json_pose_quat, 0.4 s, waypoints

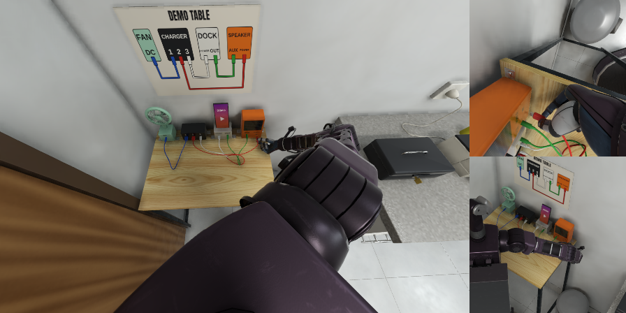R 367 -462 887, 91 40 0, -1 4 -100, 0, tips 13 31 104, 14 46 105, 6 38 54, -9 36 48, -18 35 43. Base. Head -42 60. Camera 100 -49 1560, 37 -33 -87, -67 -74 0
{"arm": {"position": [0.367, -0.462, 0.887], "rotation": [0.601, -0.584, 0.396, -0.376], "gripper": 0.000, "thumb": [0.013, 0.031, 0.104], "index": [0.014, 0.046, 0.105], "middle": [0.006, 0.038, 0.054], "ring": [-0.009, 0.036, 0.048], "little": [-0.018, 0.035, 0.043]}, "base": [0.000, 0.000, 0.000], "head": [-0.741, 1.052]}

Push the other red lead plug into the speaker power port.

{"arm": {"position": [0.378, -0.469, 0.885], "rotation": [0.604, -0.593, 0.383, -0.370], "thumb": [0.014, 0.038, 0.102], "index": [0.015, 0.040, 0.103], "ring": [-0.009, 0.036, 0.047]}, "head": [-0.739, 1.051]}
